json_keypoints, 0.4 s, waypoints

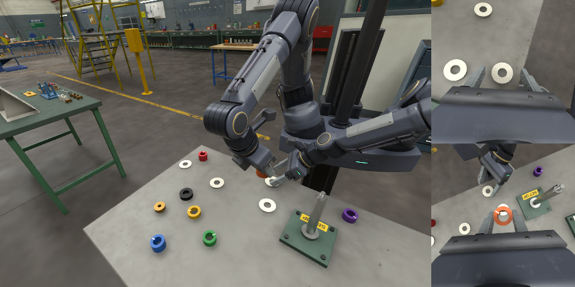R 450 -246 201, -45 30 -84, 56 83 0, 39. L 289 -220 42, 0 -67 -74, -100 0 0, 79. Base. Camera 874 -189 561, -76 -35 -55, -38 92 -6
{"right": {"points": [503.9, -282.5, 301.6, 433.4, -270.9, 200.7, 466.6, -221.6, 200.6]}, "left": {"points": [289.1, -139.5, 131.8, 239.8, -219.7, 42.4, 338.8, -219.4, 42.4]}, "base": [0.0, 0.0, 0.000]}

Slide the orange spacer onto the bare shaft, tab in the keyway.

{"right": {"points": [499.4, -210.5, 321.5, 446.7, -164.9, 220.7, 491.5, -141.4, 220.5]}, "left": {"points": [289.1, -139.4, 131.6, 239.7, -219.7, 42.3, 338.7, -219.6, 42.4]}, "base": [-0.4, -0.1, 0.000]}
